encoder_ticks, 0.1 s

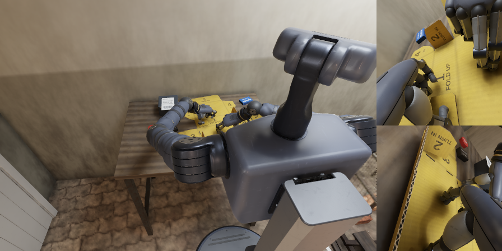R joints 47 32 -68 93 60 -48 -29, 529 -43 15, 21 -3 -98, 23 97 2, 91, tips 10 -6 124, 19 102 124, 6 99 125, -10 41 64, -22 40 58. L joints 56 20 -68 56 94 -45 -52, 637 47 12, 6 -14 -99, -38 91 -15, 30, tips 17 -15 107, 16 -77 107, 6 -44 74, -10 -40 66, -21 -39 60. Torso joints 772. Base. Camera -278 274 873, 72 -9 -69, -16 -99 -4
2582,2410,1270,3101,2731,1496,1724,91,10,-6,124,19,102,124,6,99,125,-10,41,64,-22,40,58,2690,2281,1273,2686,3122,1530,1453,30,17,-15,107,16,-77,107,6,-44,74,-10,-40,66,-21,-39,60,772,0,0,2048

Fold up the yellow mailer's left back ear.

2574,2404,1259,3071,2746,1502,1697,88,15,-4,125,24,98,126,6,99,125,-10,40,64,-21,40,58,2693,2272,1273,2670,3120,1526,1446,30,16,-14,107,15,-77,107,6,-43,74,-10,-40,65,-21,-39,60,770,0,0,2048
